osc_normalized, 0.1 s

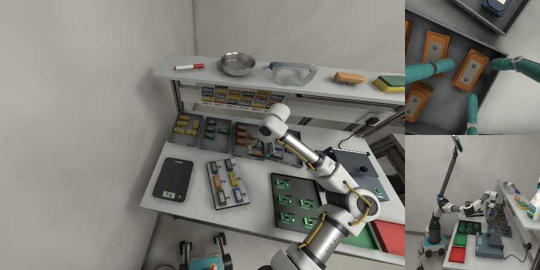R 623 -391 46, -3 -7 -100, -91 42 0, 55, tips 0 -34 200, 29 17 200, -29 17 200. Base. Camera 314 -21 736, 56 -9 -82, -16 -99 0

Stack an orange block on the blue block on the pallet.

[-0.011, 0.008, -0.042, 0.002, 0.002, 0.008, 0.37, 0.000, 0.000, 0.000, 0.000, 0.000, 0.000, 0.000, 0.000, 0.000, 0.000, 0.000, 0.000]
